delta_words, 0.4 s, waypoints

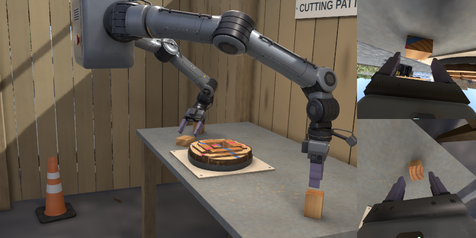R 408 406 1051, 0 100 0, -45 0 -90, 62. L 54 461 1806, -40 71 -58, 82 0 -58, 80. Base. Camera 520, 0 21 98, 100 -1 0

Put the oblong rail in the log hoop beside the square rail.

R right 0 L left 13 down 25 near 19 tipaway 0 B500500500
